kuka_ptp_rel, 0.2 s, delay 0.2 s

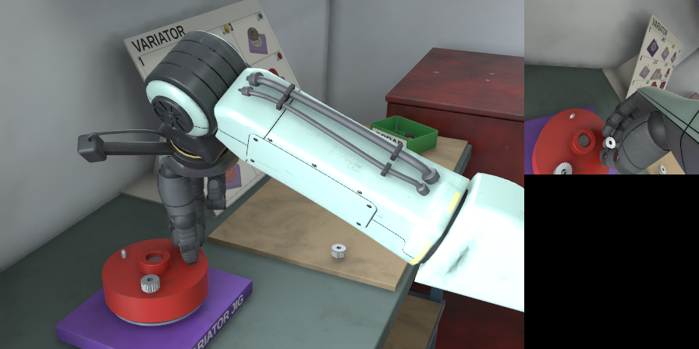R joints -5 12 101 -31 -91 52, 614 -51 892, -1 0 -100, 59 -81 0, 17, tips 18 39 148, 31 74 150, 8 76 150, -14 52 67. Torso joints 703. Camera 238 451 1278, 44 -79 -43, -88 -48 0

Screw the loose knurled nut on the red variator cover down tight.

PTP_REL {A1 4.27, A2 -1.57, A3 1.83, A4 10.46, A5 4.61, A6 -16.86}
GRIP(19.2)
SET_middle({middle_x 1.0, middle_y -0.8, middle_z -0.4})
SET_ring({ring_x 1.0, ring_y -2.2, ring_z 11.3})
